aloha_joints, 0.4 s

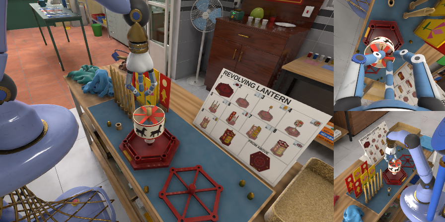R joints -24 19 -48 110 17 58 -34, 453 -110 1055, 1 0 -100, 100 5 1, 22, tips 0 -19 146, 16 9 146, -16 9 145. Torso joints 577. Base. Camera 187 -594 1396, 49 61 -62, 80 -60 4
[-0.425, 0.338, -0.834, 1.915, 0.299, 1.009, -0.596, 0.15, 0.000, -0.019, 0.146, 0.016, 0.009, 0.146, -0.016, 0.009, 0.145, 0.577, 0.000, 0.000, 0.000]

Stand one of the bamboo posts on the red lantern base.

[-0.652, 0.341, -0.823, 1.911, 0.298, 1.012, -0.186, 0.18, 0.000, -0.020, 0.147, 0.018, 0.010, 0.147, -0.018, 0.010, 0.147, 0.577, 0.000, 0.000, 0.000]
